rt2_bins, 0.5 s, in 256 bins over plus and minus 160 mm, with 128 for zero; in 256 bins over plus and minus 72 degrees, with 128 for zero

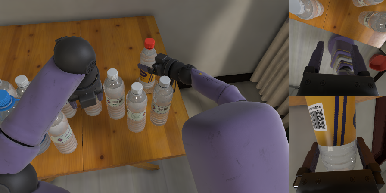R 654 29 839, 75 59 -31, -62 78 0, 68. L 389 229 1000, 23 5 -97, 22 -98 0, 50. Camera 65 165 1431, 58 -13 -80, -17 -98 4

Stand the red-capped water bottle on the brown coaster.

0 94 97 131 128 128 127 0 128 128 128 128 128 128 69
